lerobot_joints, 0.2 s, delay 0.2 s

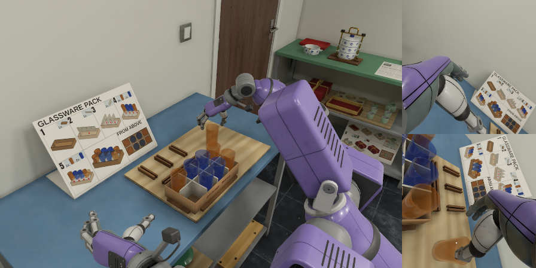R joints 139 65 -78 96 88 -72 -15, 600 -310 156, 21 -25 -95, 75 66 -1, 69, tips 15 5 124, 24 89 126, 6 89 126, -10 40 66. L joints 53 70 38 119 88 -71 83, 484 338 318, 52 -79 -33, -84 -54 -5, 96, tips 15 12 123, 21 -106 124, 4 -106 125, -13 -107 122. Torso joints 250. Base. Camera 152 630 815, 39 -73 -56, -87 -49 3
{"right_j1.pos": 139.0, "right_j2.pos": 64.8, "right_j3.pos": -78.3, "right_j4.pos": 95.9, "right_j5.pos": 87.7, "right_j6.pos": -72.4, "right_j7.pos": -15.2, "right_grip.pos": 72, "right_thumb_x.pos": 14.9, "right_thumb_y.pos": 4.7, "right_thumb_z.pos": 124.4, "right_index_x.pos": 24.0, "right_index_y.pos": 88.7, "right_index_z.pos": 125.9, "right_middle_x.pos": 6.2, "right_middle_y.pos": 88.9, "right_middle_z.pos": 125.6, "right_ring_x.pos": -9.8, "right_ring_y.pos": 40.3, "right_ring_z.pos": 65.6, "left_j1.pos": 53.4, "left_j2.pos": 70.2, "left_j3.pos": 37.7, "left_j4.pos": 118.9, "left_j5.pos": 87.5, "left_j6.pos": -70.6, "left_j7.pos": 82.8, "left_grip.pos": 100, "left_thumb_x.pos": 15.0, "left_thumb_y.pos": 12.0, "left_thumb_z.pos": 123.1, "left_index_x.pos": 21.1, "left_index_y.pos": -105.6, "left_index_z.pos": 124.2, "left_middle_x.pos": 4.0, "left_middle_y.pos": -106.2, "left_middle_z.pos": 125.3, "left_ring_x.pos": -12.6, "left_ring_y.pos": -106.9, "left_ring_z.pos": 121.5, "t1.pos": 249.5, "forward.pos": 0.0, "left.pos": 0.0, "turn_left.pos": 0.0}

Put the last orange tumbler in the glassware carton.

{"right_j1.pos": 137.2, "right_j2.pos": 65.5, "right_j3.pos": -78.4, "right_j4.pos": 88.6, "right_j5.pos": 89.4, "right_j6.pos": -70.5, "right_j7.pos": -23.2, "right_grip.pos": 72, "right_thumb_x.pos": 14.9, "right_thumb_y.pos": 4.2, "right_thumb_z.pos": 124.4, "right_index_x.pos": 24.0, "right_index_y.pos": 88.9, "right_index_z.pos": 125.9, "right_middle_x.pos": 6.2, "right_middle_y.pos": 89.0, "right_middle_z.pos": 125.6, "right_ring_x.pos": -9.8, "right_ring_y.pos": 40.3, "right_ring_z.pos": 65.7, "left_j1.pos": 53.5, "left_j2.pos": 70.3, "left_j3.pos": 37.7, "left_j4.pos": 118.9, "left_j5.pos": 87.6, "left_j6.pos": -70.6, "left_j7.pos": 82.8, "left_grip.pos": 100, "left_thumb_x.pos": 15.0, "left_thumb_y.pos": 12.0, "left_thumb_z.pos": 123.1, "left_index_x.pos": 21.1, "left_index_y.pos": -105.6, "left_index_z.pos": 124.2, "left_middle_x.pos": 4.0, "left_middle_y.pos": -106.2, "left_middle_z.pos": 125.3, "left_ring_x.pos": -12.6, "left_ring_y.pos": -106.9, "left_ring_z.pos": 121.5, "t1.pos": 249.0, "forward.pos": 0.0, "left.pos": 0.1, "turn_left.pos": 0.0}
